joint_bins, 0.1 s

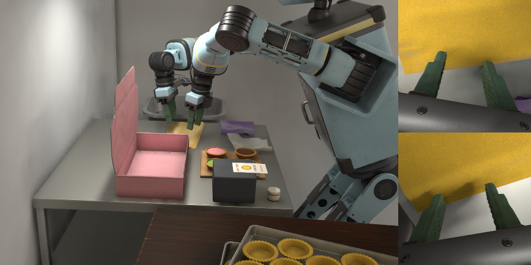R joints 112 19 -97 68 100 -87 -118, 566 -116 54, -18 3 -98, 23 97 -1, 51. L joints 136 -1 -126 92 106 -51 56, 481 -42 57, 15 -7 -99, -46 -89 -1, 45. Torso joints 431. Base. Camera 458 1451 580, 0 -94 -35, -100 -1 3

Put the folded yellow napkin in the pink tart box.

127 125 129 125 128 128 123 118 128 124 127 126 128 128 142 108 128 128 128 128
